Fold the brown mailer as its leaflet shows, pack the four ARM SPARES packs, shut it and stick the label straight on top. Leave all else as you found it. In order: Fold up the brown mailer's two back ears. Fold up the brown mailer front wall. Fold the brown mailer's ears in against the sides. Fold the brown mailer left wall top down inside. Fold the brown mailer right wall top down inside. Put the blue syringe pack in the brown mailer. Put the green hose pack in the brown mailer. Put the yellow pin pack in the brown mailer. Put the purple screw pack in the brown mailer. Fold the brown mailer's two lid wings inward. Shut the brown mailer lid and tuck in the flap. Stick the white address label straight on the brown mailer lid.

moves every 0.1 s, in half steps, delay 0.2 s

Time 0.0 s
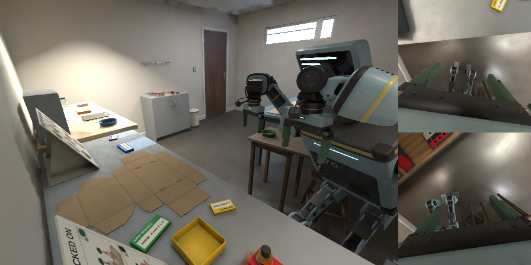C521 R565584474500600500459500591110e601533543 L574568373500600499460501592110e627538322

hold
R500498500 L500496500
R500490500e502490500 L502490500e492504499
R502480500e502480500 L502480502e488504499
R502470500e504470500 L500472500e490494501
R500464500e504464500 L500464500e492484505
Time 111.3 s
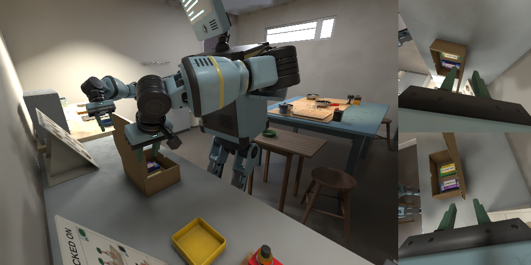C521 R395565439540581458425502434040e406537530 L457564369471588539422502437037e547506369

R522544474 L480556522500496500500e484516503
R524546472500502500500 L480558524500494500500e482522503
R518530479498502500460 L483540517500496500463
R511518491500500500500 L493522509500498500500
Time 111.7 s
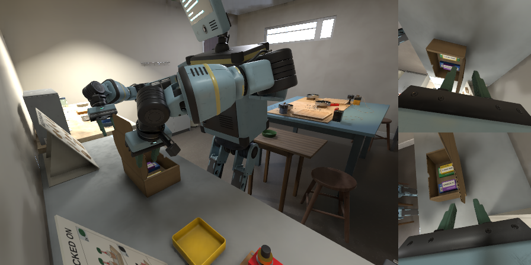C521 R399573435540581458425503434040e408541527 L454573373470588538424502436037e544510369

hold
R500498500
hold
hold
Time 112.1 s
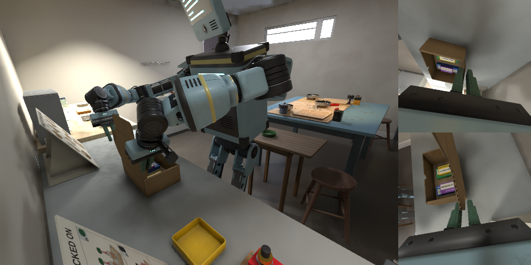C521 R400576433540581457425502434003e408542527 L452577374470588538425502434003e543511370

R504500502500510500500 L504500504500490500500
R513500507500530500500 L509500511500470500500
R521500511498548502500e493504563 L511500519500452500500
R527500512498558502500 L514500525500442498500
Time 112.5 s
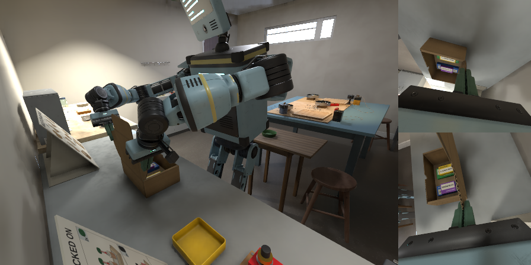C521 R401576434537582455421503439002e408543531 L453577375467588535429502430002e546509368

R529500508498562500500 L512500529502438498500
R528500504498560500500 L506500530502440498500e494418523
R528498500500554500500 L502500528502444496500e467404539
R524498498500544500500 L500500524502454496500
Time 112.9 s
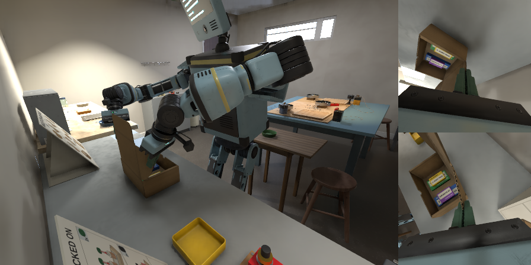C521 R406576436512582444402501480002e407543543 L456577379455588517466501406002e551495370

R520500495498536500500 L500500522502462498500
R518498493498534502500 L499500520502464498500e461450541
R518498495498534502500 L497500518502464496500e470474528
R520498493498536502500 L495500520502462498500e475488520
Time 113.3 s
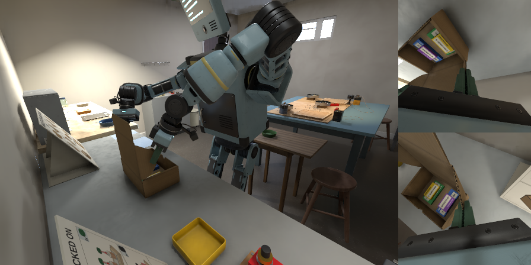C521 R410576436493583444401501514002e408545542 L457577384452588501500501400002e542479380

R519498491498540502500 L495500520500460498500e481500509
R519502489498542502500 L494504523502458498500e480514501
R521502484498550502500 L490504525502450498500e477530494
R521498480498560504500 L486500525502440498500e469540494
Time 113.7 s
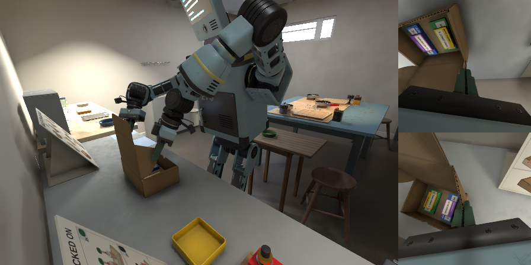C521 R414576435476583449410501543002e409547534 L456577388455588486530500405002e537478383

R523502482494558506500 L488506525500442502500e464548495
R521506488489550511500e522520438 L494510525494450506500e466550495
R520514501480528522500e514524479 L506516522485470517500e475546492
R521522513470508532500e509530517 L515526519476490528500e485552487
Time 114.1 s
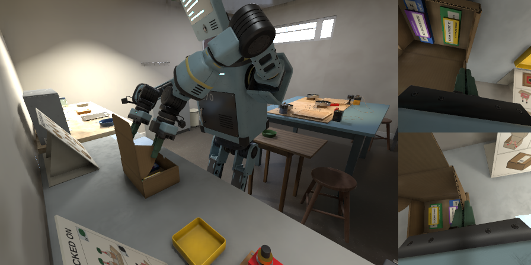C521 R419576432455581463436499577002e413551519 L454577393463587466567500426002e530487383

R521528518467500537500e510536533 L519532517468498534500e485570485
R519530517465500537500e514540531 L519534517466498535500
R517530513466500535500e516538525 L515534513468498532500
R515526511470500532500 L513530511472500530500
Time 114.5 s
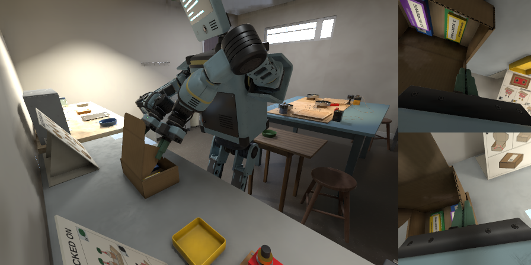C521 R424581435435558452442502582002e416559524 L457582397447567448573503431002e526500380

R511514507481498519500 L509520507483500517500
R504504502492498507500
L500504500498500500500
hold
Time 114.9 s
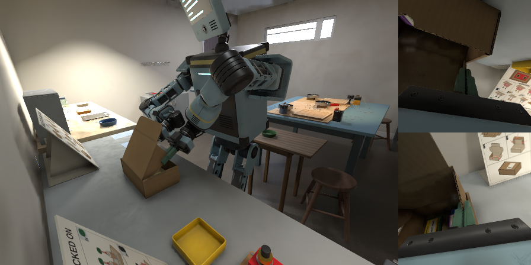C521 R426586437425537444442504581002e418564527 L459587399437547438572506431002e520509382

R502500500498500500500
hold
hold
R500498498498498500510
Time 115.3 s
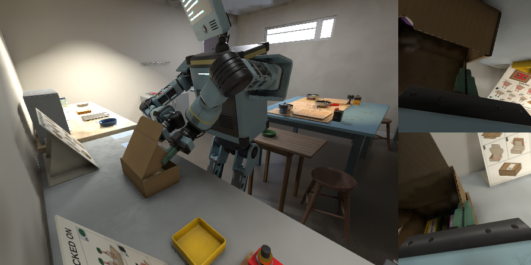C521 R426586437425536445442504581002e418564527 L459587399436546438572506431002e520509382

R500498498498498500509
hold
hold
R500500502500500500512
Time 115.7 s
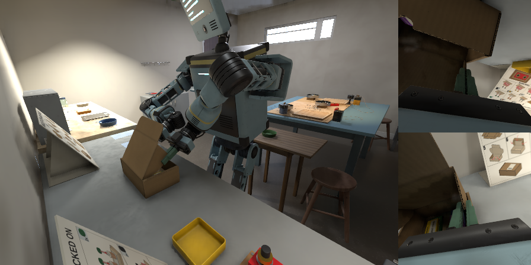C521 R426586436425536444441505581011e418564527 L459587399437547438572506431002e520509383

hold
hold
hold
R502500500
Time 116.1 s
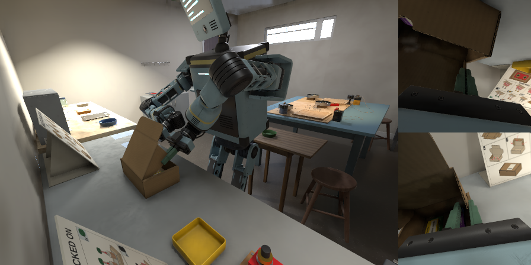C521 R426586437425536444441505581023e418564527 L459587399436547438572506431002e520509383

R515494509
R530484520500500500503
R526472528510492499500
R510464533522478500503e468456528
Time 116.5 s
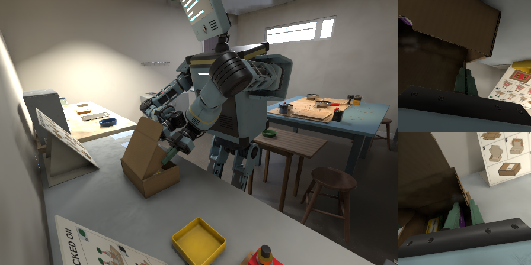C521 R429584439425536444441505581026e419565527 L459587399436546438572506431002e520509383

R484452533536464501500
R466446531548454500504
R462442531552450498500e456400585
R464442531550448498505e478426582
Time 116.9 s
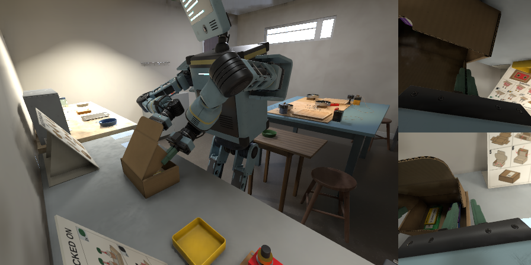C521 R428574446441551438423486562033e410549538 L459587399436546438572506430002e520509383

R476440530548450498500e490450557
R488438529550450498506e490448525
R489436513552448500500
R481432489552448500506
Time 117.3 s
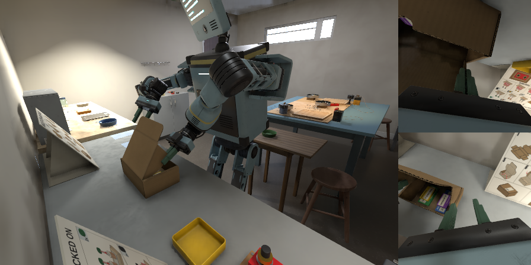C521 R423561453466575444406472520044e406535550 L459587399436547438572506431002e520509383

R480434471552448498500
R481440461552448498504
R486456443548452498500
R492476420542458499500
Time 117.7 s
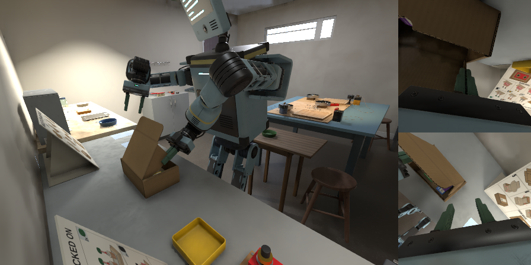C521 R419546448486593467407476471054e404521534 L459587400436546438572506431002e520509383

R499496410536464501500e535456369
R513516409528472502500e543468381
R524532418520480503500
R531538434510488501500
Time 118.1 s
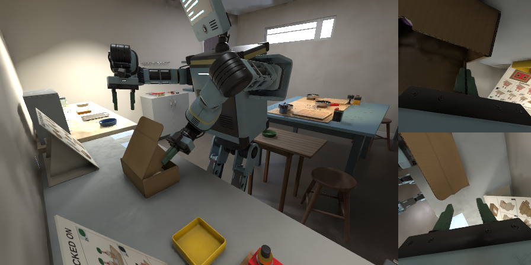C521 R419544429495599491420490441054e411513507 L459587400436546438572506430002e520509383

R527534456504494502500
R513520481
R502506496
hold
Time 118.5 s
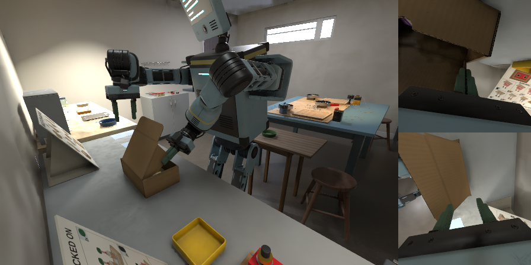C521 R425550419495600497424494436054e417514495 L459587399436546438572506430002e520509383

hold
R517512515500500500500
R539522533
R545530539
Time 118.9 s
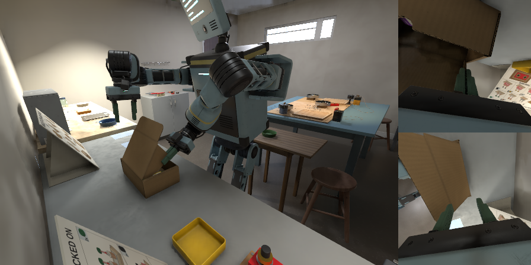C521 R426551420494600496424493436054e416515496 L459587399436547438572506430002e520509383

R541536537502498498500
R534546530502498498503
R526556524502500498503e491526517
R511562513
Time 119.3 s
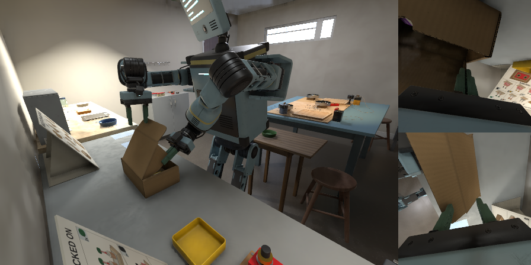C521 R435559428494600496424493435056e413521501 L459587400435545438571506430002e520510383

R498560502
R487554493
R481548487500498502493
R481538487
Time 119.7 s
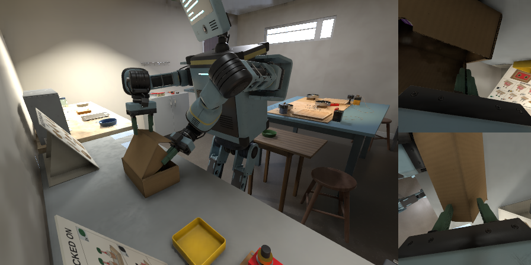C521 R435570428495600497424494436057e413526502 L459587400435545439571506430002e520510383

R485526489500500500490 L498498498
R489520493
R492522495
hold
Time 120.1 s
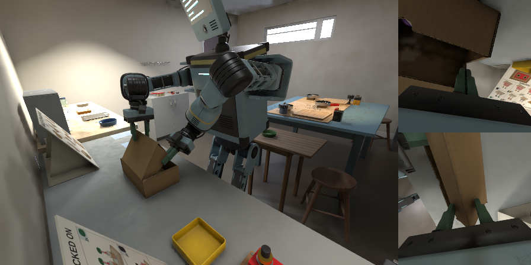C521 R433573427495600496424494435045e413528502 L459587399436546438572506430002e520509382

R494524496502500500494
R494522496
hold
L498502498500500500500
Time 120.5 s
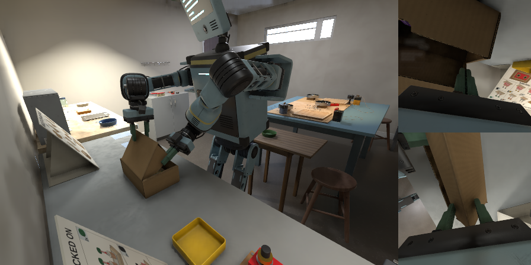C521 R433574427495600496424494435045e413528502 L459588399436546438572506430002e520510383

hold
hold
hold
L502498500502500498510
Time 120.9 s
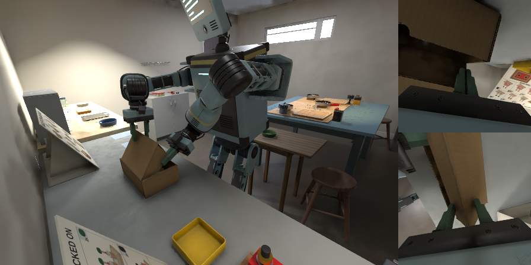C521 R433574426495600496424493435045e413528502 L459588399436545438571506430002e520510383

L502498502502500496517
hold
L498492504
L513486517
R498518500502500500500 L530480532502500502500
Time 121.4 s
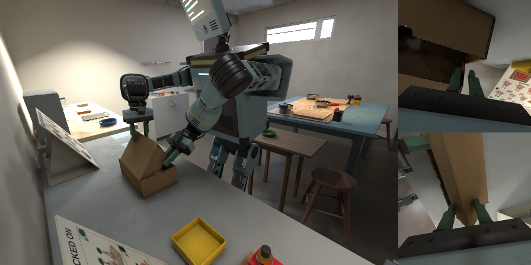C521 R432574426495600496424493435043e413528501 L460588399437546438572505430019e520510383

L541482535508502499500e506486498
L540488527516504493489
L534504504531510482500
L531520482546516473488
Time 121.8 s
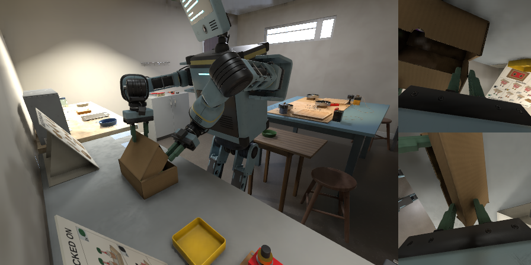C521 R433575426494600496424493435040e413529502 L467585405436549441571507430019e522507381

L526526476550518472500
L519524483545516479500e609500456
L505526488531510488500e578534466
L495534490514504497500e537552479
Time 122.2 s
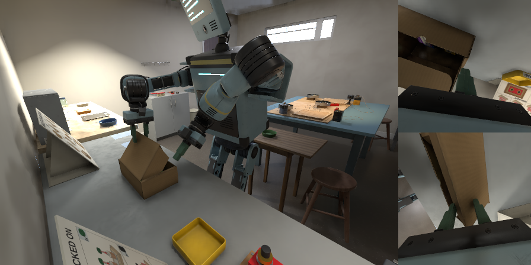C521 R433575426495600496424493435040e413529502 L473588402443575467565517426000e545502370

L489540493504502502500e515560487
L488538495502500502500e511558491
L492524497502500502500e508538495
L494514498
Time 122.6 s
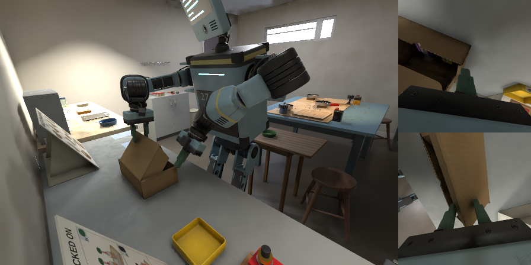C521 R433576426495600496424494435040e413529502 L472595401444580477563523426000e551513367

hold
hold
L498484498500498498500
L496470498498498498500
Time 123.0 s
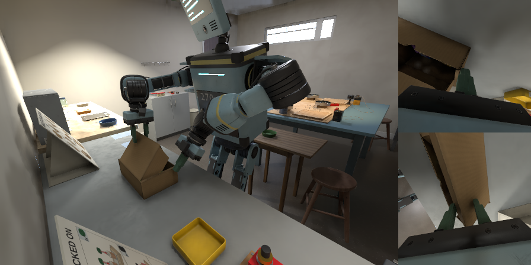C521 R433576426495600497424494435040e413529501 L471597401444580478563524426000e551515366

R498506498 L488480499496498498500
L484502499
L490520499498500498500
L498526498
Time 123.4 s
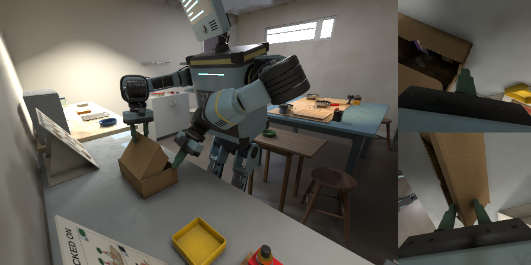C521 R432576426495600497424494435040e413529501 L469594400445580475564522427000e549513367

L502524498
Le492506503
hold
hold
